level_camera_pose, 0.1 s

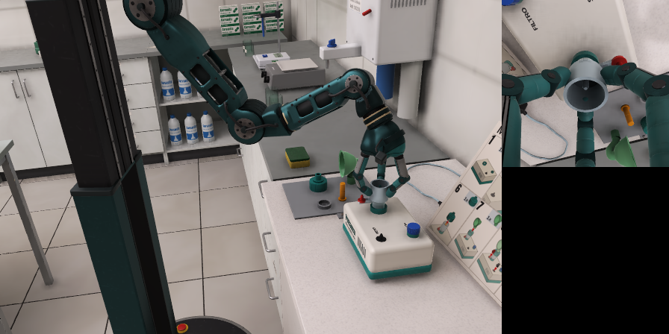R 255 537 893, 0 100 -1, -68 0 73, 34, tips 0 -25 151, 22 13 152, -21 12 152. Base. Camera 682, -3 46 89, 100 7 0
R564634473500600499432500573034t500500500i500500500m500500500 B500500500

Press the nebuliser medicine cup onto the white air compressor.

R564636473500600500432500573019t500529484i464479474m537479473
